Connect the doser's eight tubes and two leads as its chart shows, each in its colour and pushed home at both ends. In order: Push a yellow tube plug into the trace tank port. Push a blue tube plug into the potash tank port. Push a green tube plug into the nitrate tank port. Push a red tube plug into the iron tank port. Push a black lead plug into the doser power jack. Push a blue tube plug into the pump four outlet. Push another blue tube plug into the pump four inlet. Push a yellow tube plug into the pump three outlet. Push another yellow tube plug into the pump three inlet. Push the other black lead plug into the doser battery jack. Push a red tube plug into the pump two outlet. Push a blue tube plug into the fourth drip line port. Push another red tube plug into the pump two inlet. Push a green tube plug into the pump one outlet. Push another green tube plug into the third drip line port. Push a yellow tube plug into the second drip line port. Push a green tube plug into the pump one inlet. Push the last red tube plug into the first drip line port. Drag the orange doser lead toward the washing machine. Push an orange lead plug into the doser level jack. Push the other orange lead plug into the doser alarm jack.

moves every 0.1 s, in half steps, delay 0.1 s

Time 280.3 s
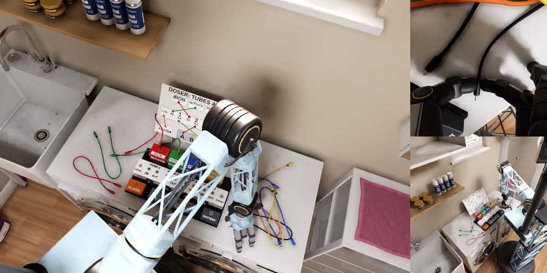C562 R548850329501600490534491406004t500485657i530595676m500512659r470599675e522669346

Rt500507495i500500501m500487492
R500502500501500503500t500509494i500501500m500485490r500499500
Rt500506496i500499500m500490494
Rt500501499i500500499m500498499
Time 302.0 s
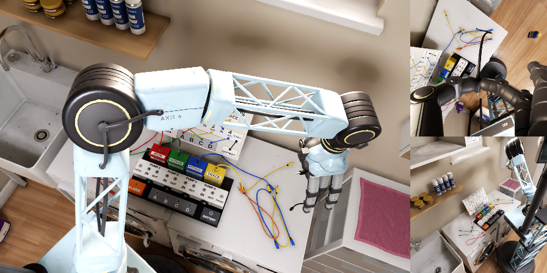C562 R576699330500600500516500401003t500485659i530596676m500511661r470595676e463607319

hold
hold
hold
hold
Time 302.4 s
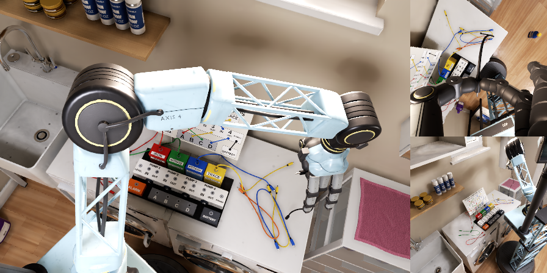C562 R576699330500600500516500401003t500485659i530596676m500511661r470595676e463607319

hold
hold
hold
hold
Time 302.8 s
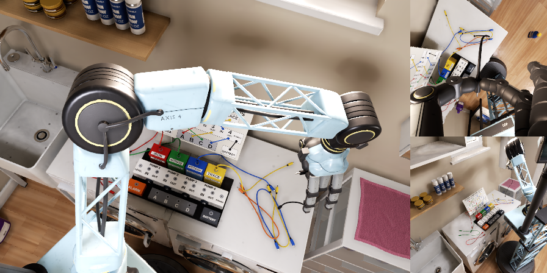C562 R576699330500600500516500401003t500485659i530596676m500511661r470595676e463607319

hold
hold
hold
hold
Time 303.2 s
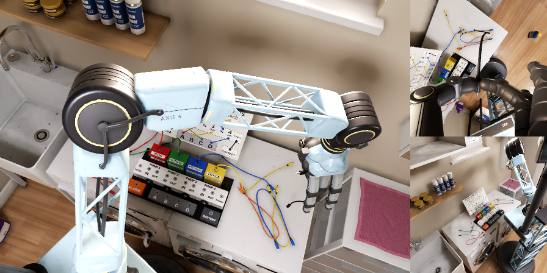C562 R576699330500600500516500401003t500485659i530596676m500511661r470595676e463607319

hold
hold
hold
hold
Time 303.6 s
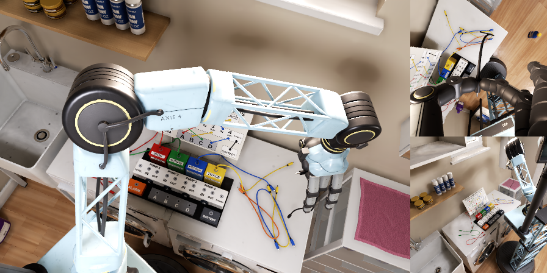C562 R576699330500600500516500401003t500485659i530596676m500511661r470595676e463607319

hold
hold
hold
hold
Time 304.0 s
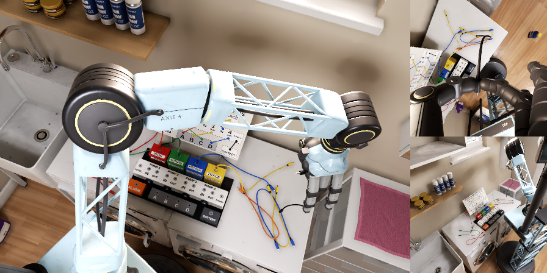C562 R576699330500600500516500401003t500485659i530596676m500511661r470595676e463607319

hold
hold
hold
hold
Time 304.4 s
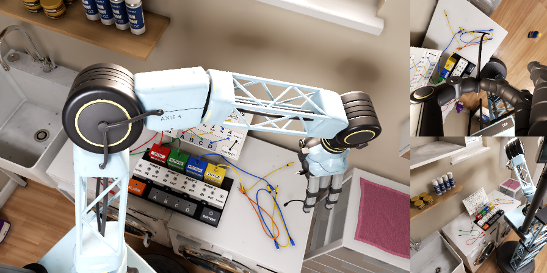C562 R576699330500600500516500401003t500485659i530596676m500511661r470595676e463607319

hold
hold
hold
hold
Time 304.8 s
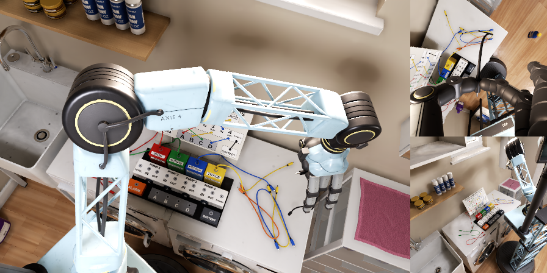C562 R576699330500600500516500401003t500485659i530596676m500511661r470595676e463607319

hold
hold
hold
hold
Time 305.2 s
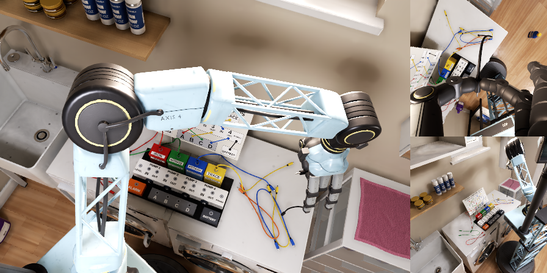C562 R576699330500600500516500401003t500485659i530596676m500511661r470595676e463607319

hold
hold
hold
hold
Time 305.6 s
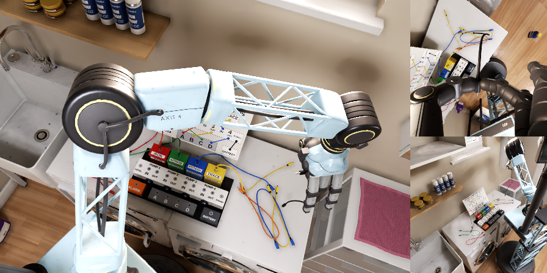C562 R576699330500600500516500401003t500485659i530596676m500511661r470595676e463607319

hold
hold
hold
hold
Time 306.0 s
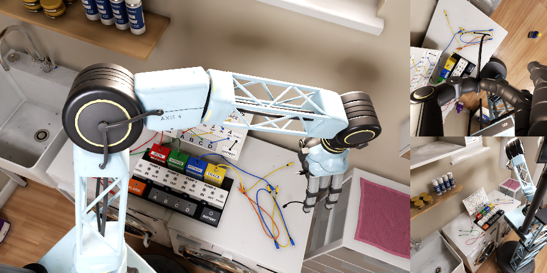C562 R576699330500600500516500401003t500485659i530596676m500511661r470595676e463607319

hold
hold
hold
hold
